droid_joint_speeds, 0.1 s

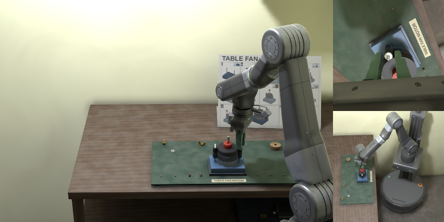R joints 43 34 91 0 55 -37, 360 -363 965, 0 0 -100, 9 100 0, 22. Torso joints 472. Camera 20 1298 1965, 31 -83 -46, -94 -35 0

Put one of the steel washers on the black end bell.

[-0.01, -0.15, -0.09, 0.00, 0.23, 0.01, 0.74, 0.000]
